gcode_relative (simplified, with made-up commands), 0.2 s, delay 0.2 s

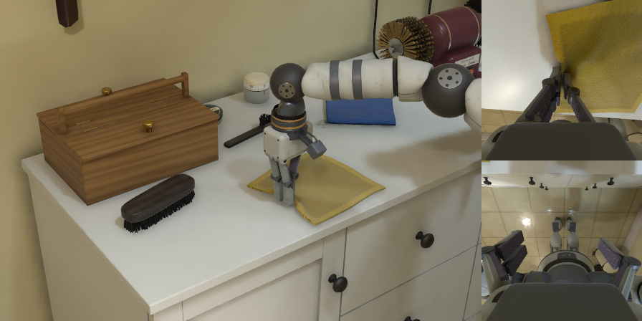R 280 26 271, 0 0 -100, 0 -100 0, 120. L 527 466 21, 0 -1 -100, 12 -99 1, 3. Camera -424 1227 814, 71 -49 -51, -57 -82 -1

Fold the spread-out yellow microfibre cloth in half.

T2 G91 G1 X1.0 Y-4.3 Z15.1 A1.5 B0.3 C-0.2 S0.4
